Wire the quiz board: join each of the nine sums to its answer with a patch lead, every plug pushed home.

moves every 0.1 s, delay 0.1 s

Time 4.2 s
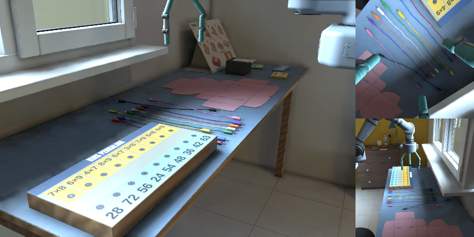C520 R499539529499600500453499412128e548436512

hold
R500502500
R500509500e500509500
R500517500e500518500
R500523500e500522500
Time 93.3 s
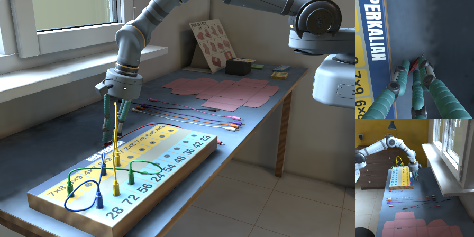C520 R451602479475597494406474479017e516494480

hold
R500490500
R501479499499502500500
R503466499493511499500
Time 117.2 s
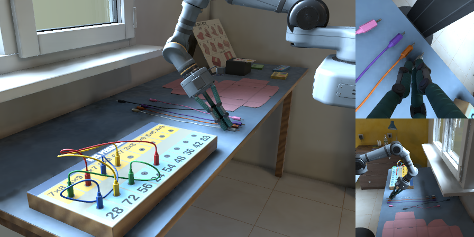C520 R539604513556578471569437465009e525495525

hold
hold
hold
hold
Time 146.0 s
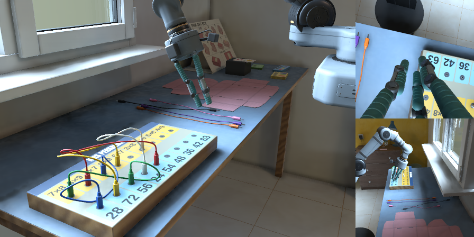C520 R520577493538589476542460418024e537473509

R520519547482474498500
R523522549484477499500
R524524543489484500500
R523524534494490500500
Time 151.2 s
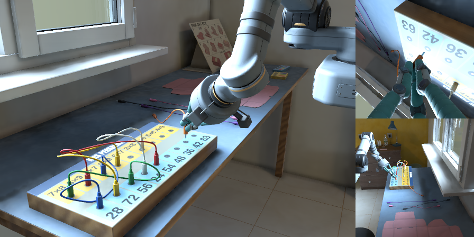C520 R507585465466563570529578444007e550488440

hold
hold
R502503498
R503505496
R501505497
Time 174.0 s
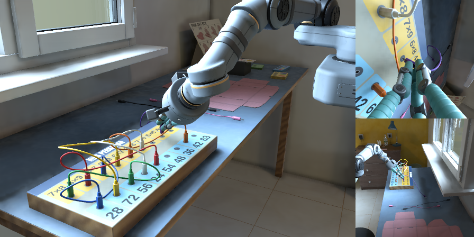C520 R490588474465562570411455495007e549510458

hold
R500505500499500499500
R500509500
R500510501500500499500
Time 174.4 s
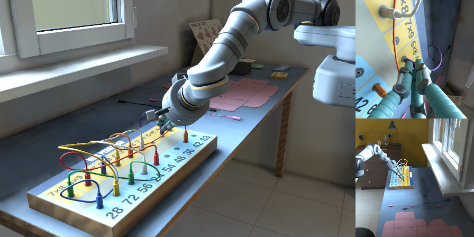C520 R490589474465562570411455496007e549510458

R500511501500500498500
R500512501
R500510502
hold
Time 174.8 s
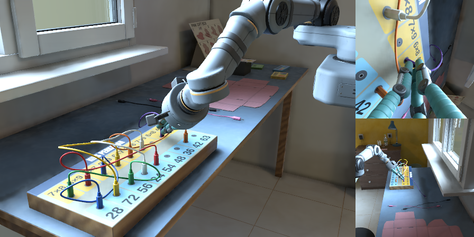C520 R490591473465561571411455495007e548512457

hold
R500505501498500499500e503504504
R500501501498500500517e504501505
R500500501
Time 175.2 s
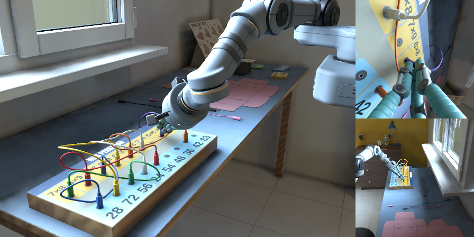C520 R490591473465561571411455495007e549513457

hold
hold
hold
hold
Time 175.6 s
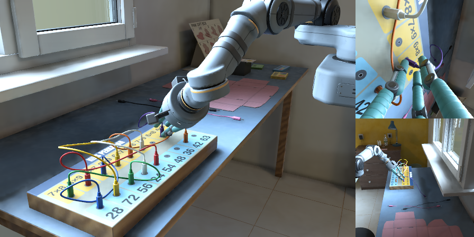C520 R490591474465562570411455496024e550512458

R500499498
R503493492
R507485486499500499500
R509469484493500496500
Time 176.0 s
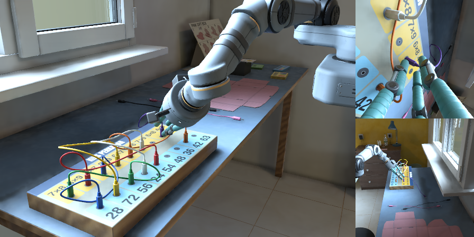C520 R491589471465563570411455496024e550511457

R508454487486499492500
R503450502482494485500
R497455517481488478500
R492470528487481474500
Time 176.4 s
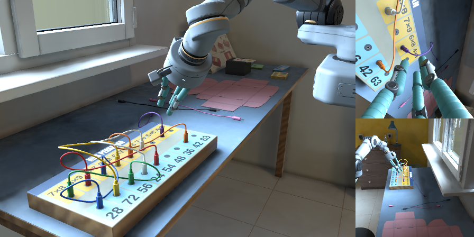C520 R493570469473580553405470497024e553493465

R489487533494474474500
R489499533500469475500
R490504532503467476500
R490506531505465476500
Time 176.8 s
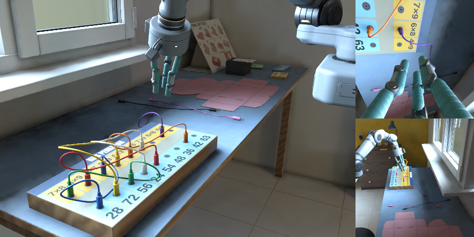C520 R489564482489591540409506460024e548480480

R490508530505465477500
R490508529504466477500
R491508529504466477500e480509506
R490509529505465477500e481513504
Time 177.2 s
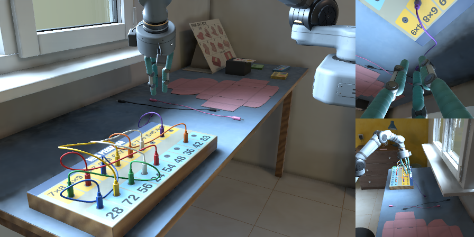C520 R484568495499590543448536423024e538481484

R491510529505465477500
R491511528504466477500
R491512528504466477500
R492513528505465477500
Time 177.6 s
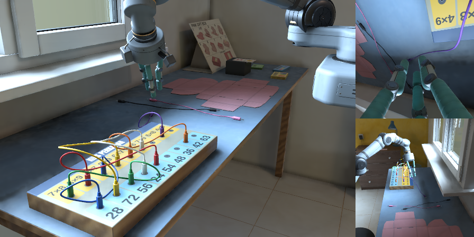C520 R480572508506586550508549413024e529486486

R492515528505465477500
R492518528504466478500
R492523529504467479500
R493529530504473482500
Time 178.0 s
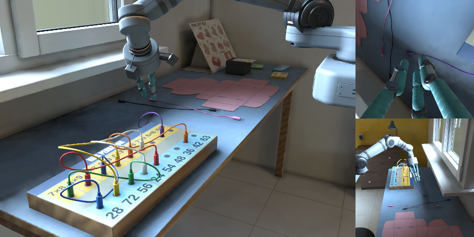C520 R476580520506580559565542436024e524492487

R495533527503481487500
R497528518501490494500
R498520510
R499509504
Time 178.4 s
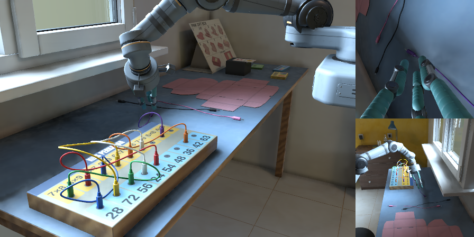C520 R475593530504577563584531456024e520501490

R500503501
hold
R500500500500500500500
hold
R500501501
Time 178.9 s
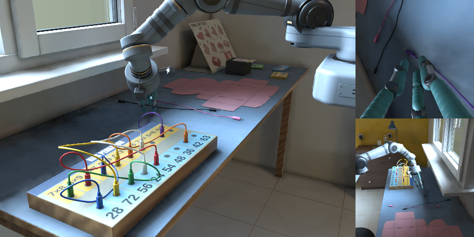C520 R474594531504578563584532456024e519503491

R501508509500501500500
R501515518500502500500
R501519521499503499500
R501517518
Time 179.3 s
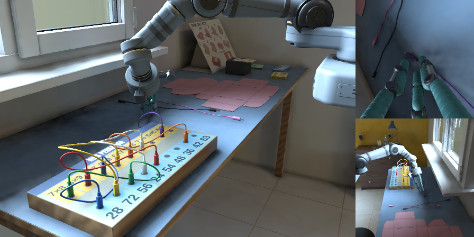C520 R475599536506578563583532454024e519506493

R501512511
R501507506
R500504504
R500504503500500500476
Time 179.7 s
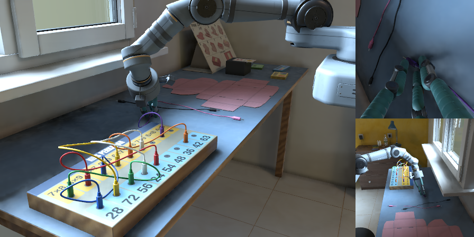C520 R475603541507578562583531453024e518510497

hold
R500503501
hold
hold
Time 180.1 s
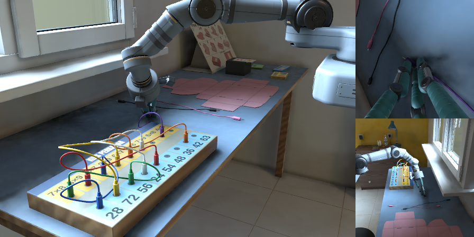C520 R475604541507578562583531453010e517511497

hold
hold
hold
hold
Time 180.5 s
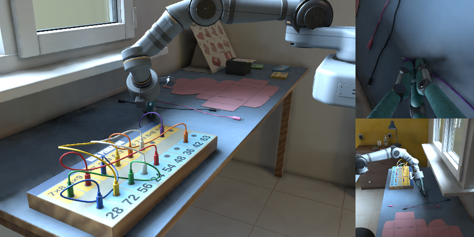C520 R475604541507578562583531453008e517511497

R500491497
R501481493500501501500
R503467484500504504500e509474494
R506458475499509509500
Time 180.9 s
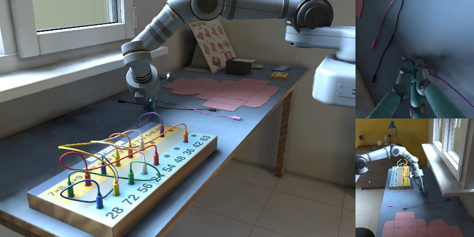C520 R475599539506578562582532452007e518508497

R508457464497516516500
R509463457496522521500
R509472456496526525500
R509479458496528526500
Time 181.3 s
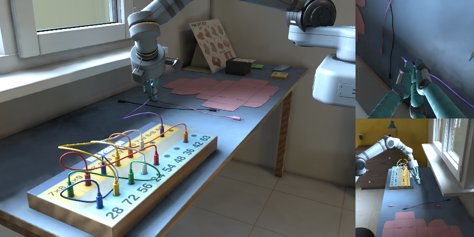C520 R478581523500582558555548432007e527491492

R509484459495528527500
R508486459495527528500
R508487459495527528500
R508488458495527527500
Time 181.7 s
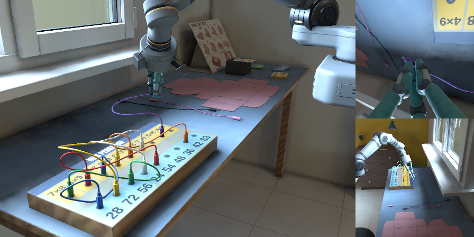C520 R483574505488583554501555416007e537483486

R508488458495527527500
R508488458495528528500e519504479
R508487458495528528500
R508488458496527528500
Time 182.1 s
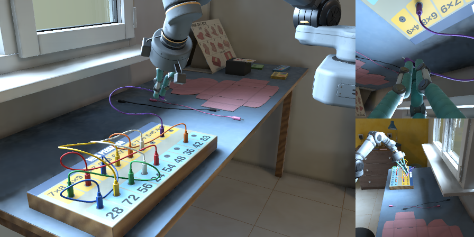C520 R486569486477580555447537424007e547482477

R508489457496527528500
R508490457496527528500
R508490456495527528500
R507491456495526527500
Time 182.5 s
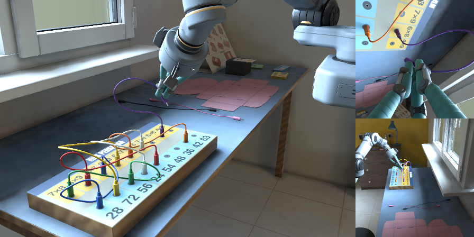C520 R490563468468573561412502452007e552486464

R508494457496524524500
R508500459497521521500
R506516466498516516500
R505533474499512512500
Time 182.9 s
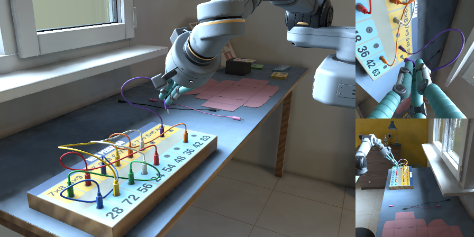C520 R494562449467566568406468485007e551494447

R502544485499507508500
R501546492499503505500
R501535498
R500522500
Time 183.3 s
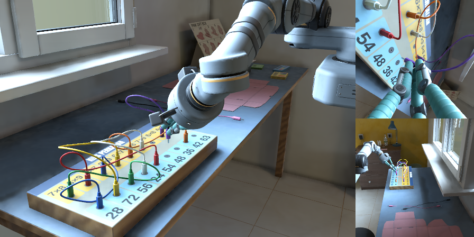C520 R495581443467562571409458495007e549510437

R499510500
hold
hold
hold
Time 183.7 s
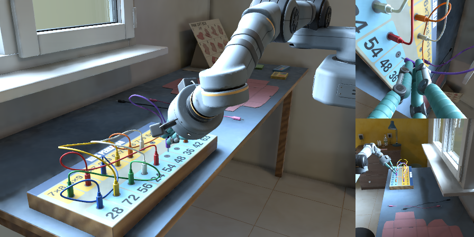C520 R495584443467563570409458495007e549514437

hold
hold
hold
R500502497499500502500
R499505494498500503500
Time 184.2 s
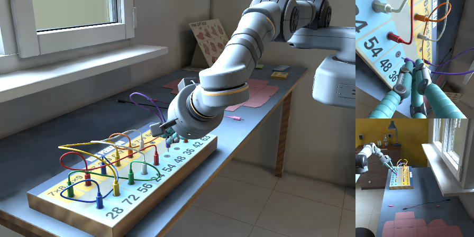C520 R495584443467563570410458495007e549514437

R499505496499500502500
R499504500
R500504503
R500504503
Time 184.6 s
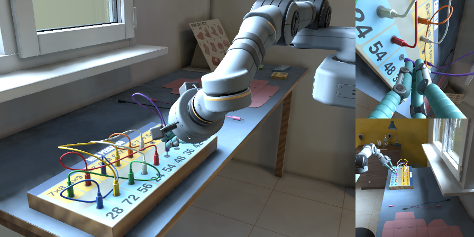C520 R495586442465563570411455495007e549516436

R500504501
R501505499
hold
hold
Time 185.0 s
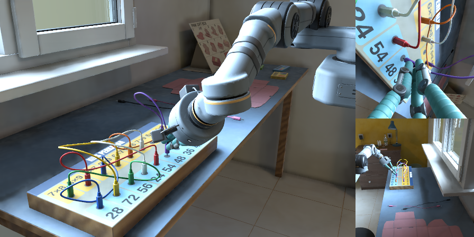C520 R495588442465562570411455495007e549517437

hold
hold
hold
hold
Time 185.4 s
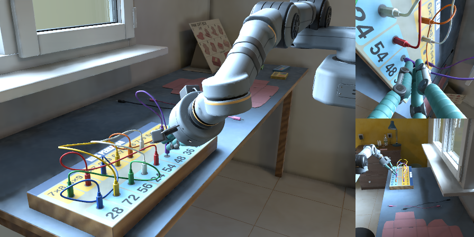C520 R495588442465563570411455495007e550517437

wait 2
R500502500
R500505500
R500508500
R500509500500500499500
R500510501
R500511501499501498500
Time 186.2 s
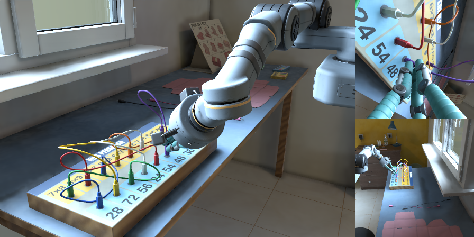C520 R495589442465562570411455495007e549518436

R501509501499501498500
R501508501
hold
hold
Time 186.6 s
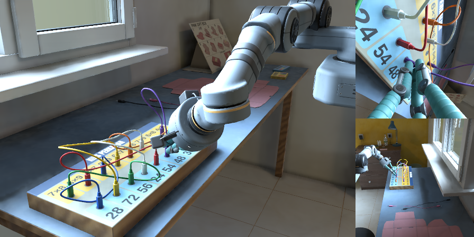C520 R495590442465562570411455495007e549519435

hold
hold
hold
hold
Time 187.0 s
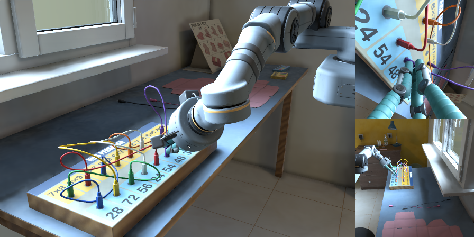C520 R495590442465562571411455495007e549519435

hold
hold
hold
hold
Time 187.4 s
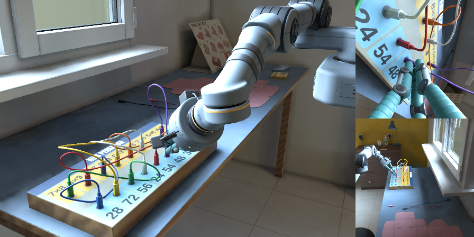C520 R495590442465562571411455495007e549519435

hold
hold
hold
hold
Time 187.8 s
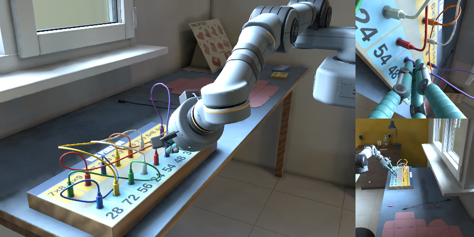C520 R495590442465562571411455495007e549519435

hold
hold
hold
hold
